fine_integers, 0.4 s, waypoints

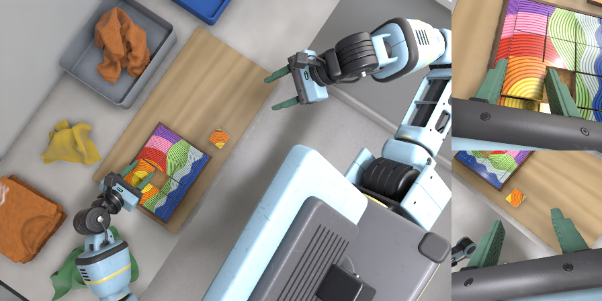R 426 -272 246, 45 54 -71, 77 -64 0, 60. L 620 97 59, 0 -75 -67, -100 0 -1, 49. Base. Camera 417 -47 993, 3 -6 -100, -82 -58 1
42595,-27217,24637,-23919,-11170,-9789,5996,61955,9732,5939,17212,-17280,7783,4904,0,0,0

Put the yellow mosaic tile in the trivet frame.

42592,-27202,24614,-23920,-11171,-9789,5996,61921,9721,4544,17358,-17070,7826,4505,-3,-11,0
